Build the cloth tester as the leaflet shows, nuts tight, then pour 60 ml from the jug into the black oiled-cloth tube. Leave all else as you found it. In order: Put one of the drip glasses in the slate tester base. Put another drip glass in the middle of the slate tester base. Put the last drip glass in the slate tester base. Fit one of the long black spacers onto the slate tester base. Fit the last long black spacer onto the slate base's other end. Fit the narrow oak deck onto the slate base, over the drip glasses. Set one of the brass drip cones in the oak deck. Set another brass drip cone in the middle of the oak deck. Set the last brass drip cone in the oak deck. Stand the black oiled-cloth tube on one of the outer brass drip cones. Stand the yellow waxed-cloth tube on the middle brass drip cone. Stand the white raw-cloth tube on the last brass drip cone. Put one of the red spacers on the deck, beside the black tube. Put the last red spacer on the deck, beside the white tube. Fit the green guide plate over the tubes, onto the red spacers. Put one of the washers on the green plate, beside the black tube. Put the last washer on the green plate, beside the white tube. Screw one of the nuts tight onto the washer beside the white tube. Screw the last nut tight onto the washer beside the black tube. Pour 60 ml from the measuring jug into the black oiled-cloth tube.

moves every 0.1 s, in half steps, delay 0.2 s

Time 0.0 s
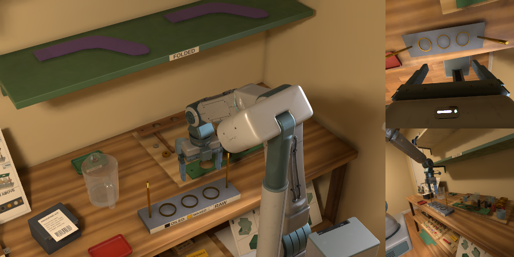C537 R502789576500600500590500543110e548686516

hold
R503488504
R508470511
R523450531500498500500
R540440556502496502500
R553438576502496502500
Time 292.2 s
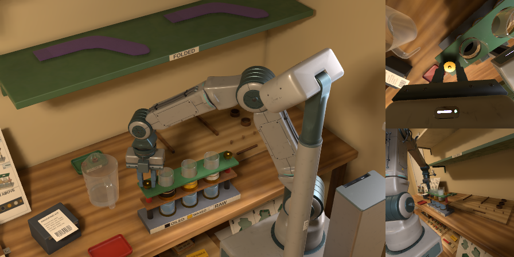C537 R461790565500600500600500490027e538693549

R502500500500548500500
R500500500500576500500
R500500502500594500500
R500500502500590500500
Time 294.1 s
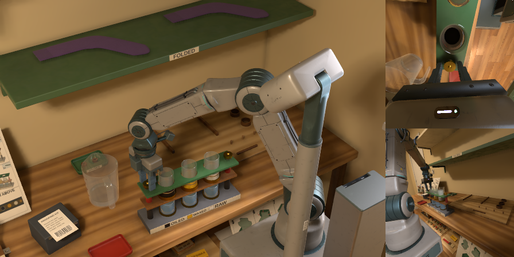C537 R461790565500600499564500423038e537693546

R480466499509470490500
R478482500511466490500
R478492500511464490500
R478496500511464492512
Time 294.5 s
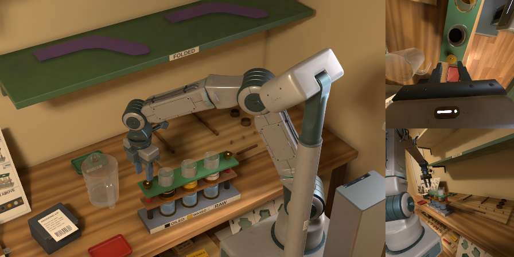C537 R458780565503600504574500432038e537693545

R476498500511464494500
R478500500513466494500
R476500500513466494500
R476502500513464494500
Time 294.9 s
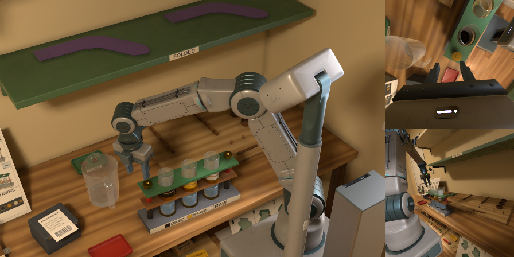C537 R454779565507599513588500453050e532695544

R476504502513464496500
R476506502514464498500
R476506500514466500500
R474508500514464500500
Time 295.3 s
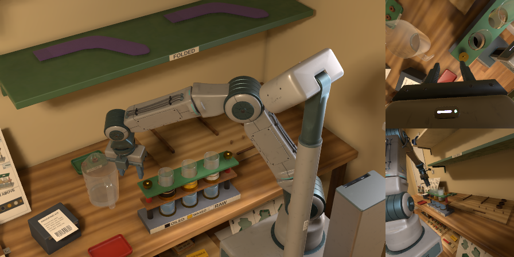C537 R449780565507597524597499476050e529697543

R474510500514464500500
R474510500514464500500
R474510500514466502500
R474512500512466502500
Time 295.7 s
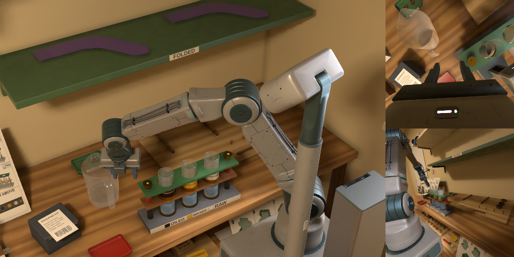C537 R443782565499594535600500503050e526698541

R473514498512466502500
R473516498513466504500
R475516498513468504500
R480518499511472504500
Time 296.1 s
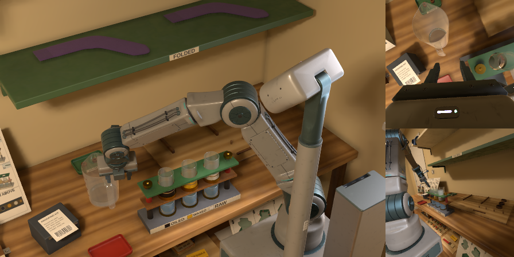C537 R438784565490591541597499524050e526699540

R484518499507480503500
R490518500505488503500
R496512501
R500504500500498500500
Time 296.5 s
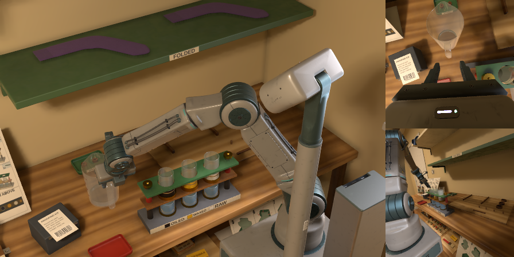C537 R434787565480587545591499542050e525699539

hold
hold
hold
R497514509
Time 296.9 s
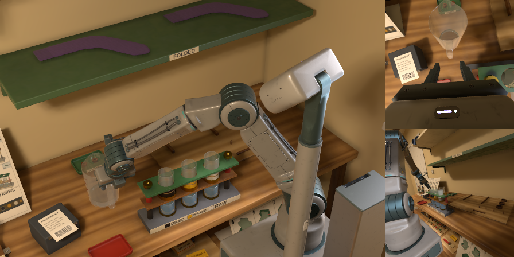C537 R433789565478587545589499545050e525699539

R495530517
R489550528
R487558533
R485560533
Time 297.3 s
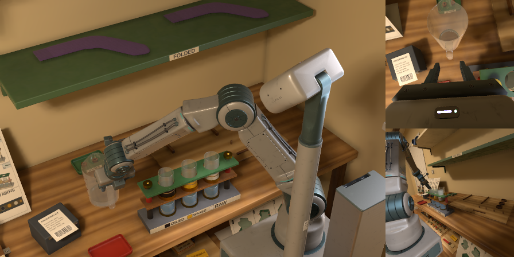C537 R432794568478587545589499545050e522701540

R487554529
R488548526500500502500
R490544524
R493536519
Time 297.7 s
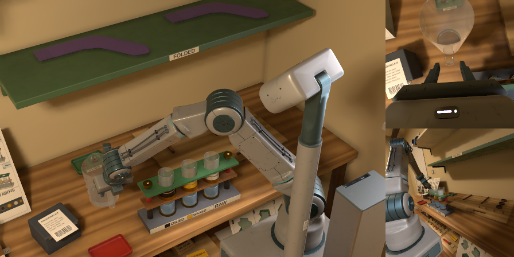C537 R429805574478587545590500545050e515706541

R494524513
hold
hold
R500500500
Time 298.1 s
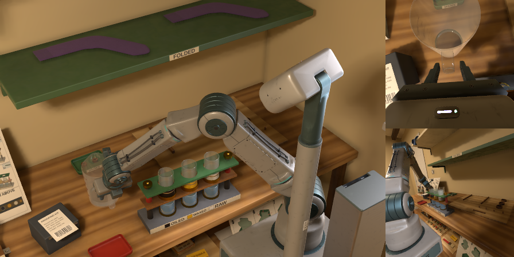C537 R428811577478586545590500544050e512709542

R500500500500500500460
R500500500500500500460
R500500500500500500462
hold
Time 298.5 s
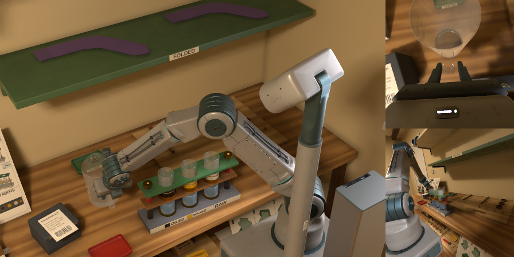C537 R428811577478586545590500544024e512709542

hold
hold
hold
hold
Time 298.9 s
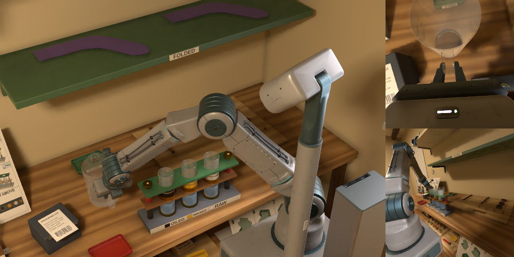C537 R428811577478586545590500544022e512709542

R500484500
R500466500
R502438500
R508416497
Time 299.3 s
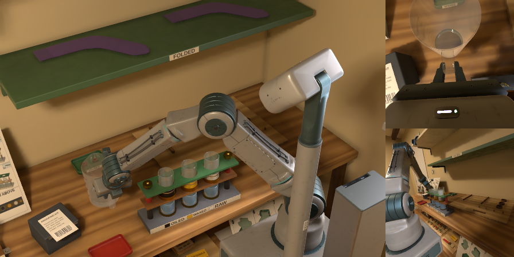C537 R428810576478587544590500545022e512709542

R514400489502502502500
R523394482
R534394474500504500500
R541398469496504499500
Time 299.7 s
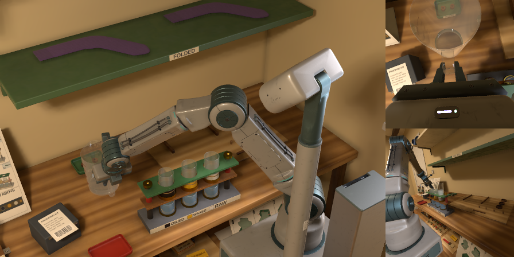C537 R430793575479587545590500544022e519703543

R547402466493504497500
R551406463491504495500
R554408459489506496500
R558412456485506494500
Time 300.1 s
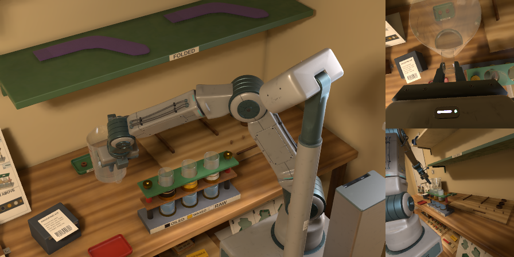C537 R438773569481589541591500541022e531696542

R563416451483506493500
R566422448478506491500
R570428444474506490500
R573438441470506489500
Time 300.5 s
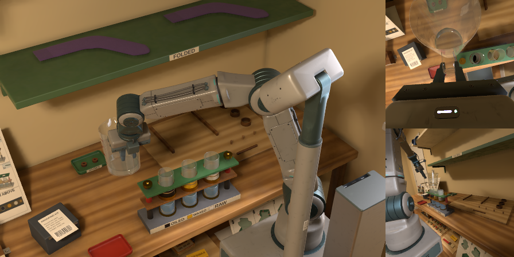C537 R452754558488595529593500537022e546689541

R575454439467506487500
R577470437467508487500
R577490437468508489500
R579506436468508489500
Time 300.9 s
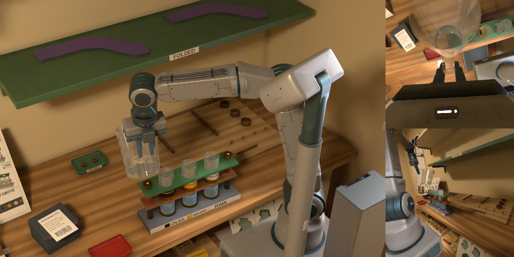C537 R465745547496599510594500533022e554687541

R575518439470506489500
R568524444472506490500
R552530457481506493500
R534530474487504496500
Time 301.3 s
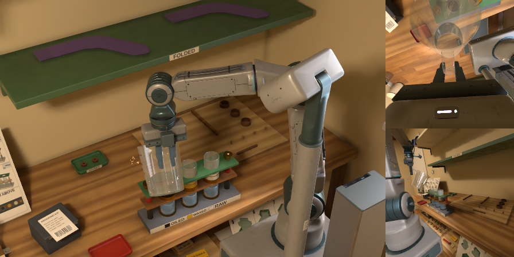C537 R480747535504599487596500529022e564685541

R517518491491502497500
R503502504491502497500
R499492508491500497500
R498490511491500497500
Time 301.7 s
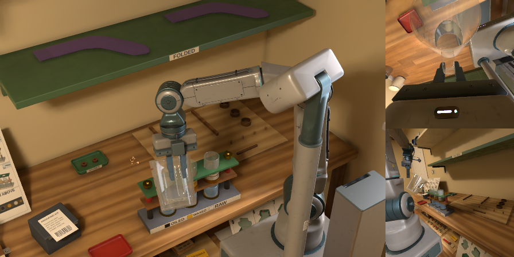C537 R486752530506597477596500527022e570685540

R497492509494500499500
R497492507496500499500
R500496502
hold
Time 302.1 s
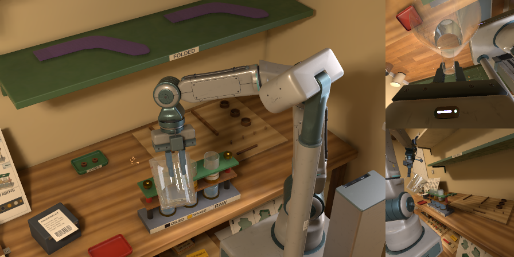C537 R486750532508596472596500527022e568685541

hold
hold
hold
hold
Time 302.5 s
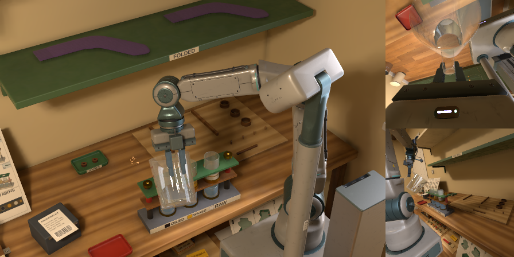C537 R486750532508595471596500527022e568685541

hold
R498500502498500500500
R499502506494500499500
R498504511491502497500
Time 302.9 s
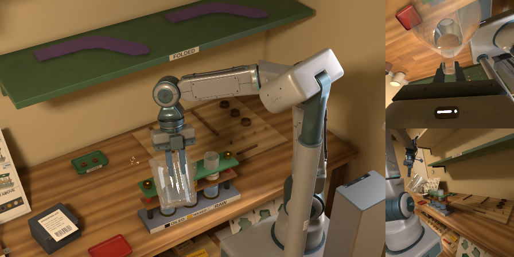C537 R486750532508595471596500527022e568685541

R498504512489502496500
R496506513487500496500
R496506515487500496500
R496508515487500496500
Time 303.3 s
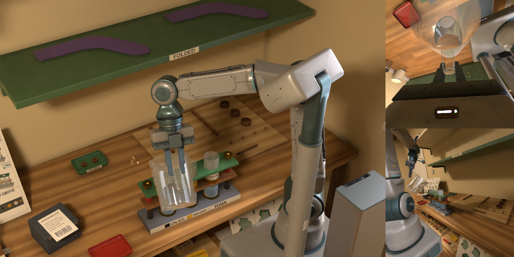C537 R485751533510593464596500526022e566685542

R498506512488500498500
R498506512488500498500
R498506512487500496500
R498506512491500495500
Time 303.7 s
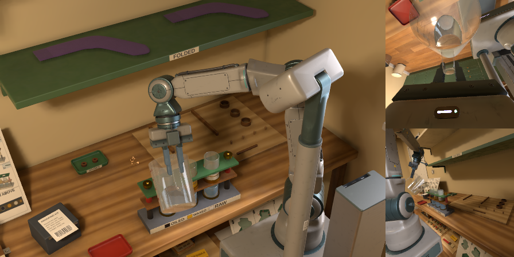C537 R484753536512588455596500526022e561686544

R497504509491500497500
R499500508491500497500
R498498511489500498500
R496494515487500496500
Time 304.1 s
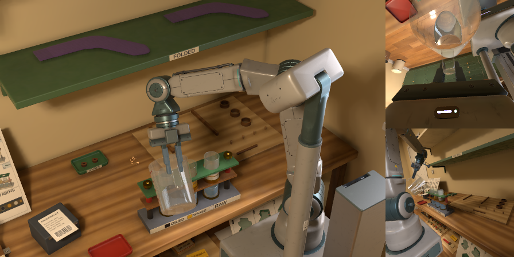C537 R484754538514585449596500527022e559686545

R496490515487500496500
R498486514487500496500
R498486512488500498500
R496486513488500498500
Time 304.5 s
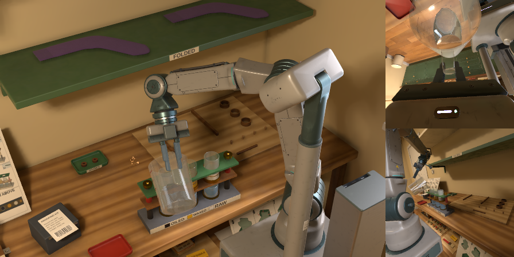C537 R483753541516580442596500527022e555687547

R496488513489500498500
R498488511491500497500
R500490510491500497500
R499492508491500497500
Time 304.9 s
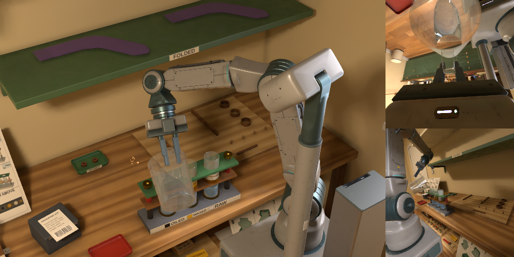C537 R482750543518574436596500527022e552688549

R497494509493500497500
R499494504496500499500
R499494504496500499500
hold
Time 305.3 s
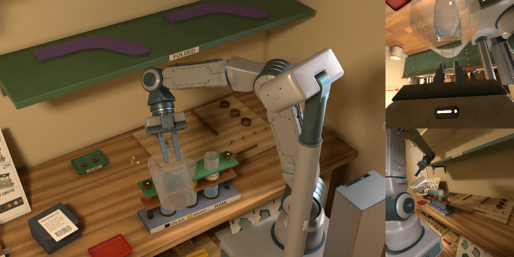C537 R482749545519571432596500527022e549689550

R501496504
R500498502498500500500
hold
hold
